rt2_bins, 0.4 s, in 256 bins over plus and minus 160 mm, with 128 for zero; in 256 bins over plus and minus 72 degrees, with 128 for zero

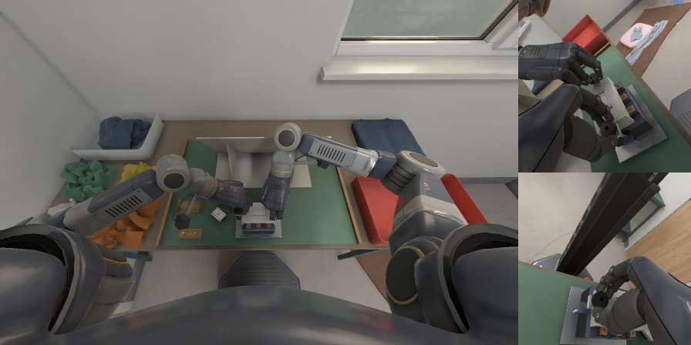R 294 -62 942, -2 -4 -100, -95 31 1, 18, tips 15 31 124, 24 66 125, 6 63 125, -10 43 56, -22 42 51. L 291 69 941, 0 -5 -100, 0 100 -5, 18, tips 16 -29 124, 24 -63 125, 6 -62 125, -10 -43 56, -22 -42 51. Base. Head 0 58. Camera 102 1 1472, 53 0 -85, 0 -100 0

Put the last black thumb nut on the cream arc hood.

0 128 127 127 132 126 49 247 128 128 128 128 128 128 128 128 128 128 128 128 128 128 128 128 127 128 133 128 88 247 128 128 128 128 128 128 128 128 128 128 128 128 128 128 128 128 128 128 128 128
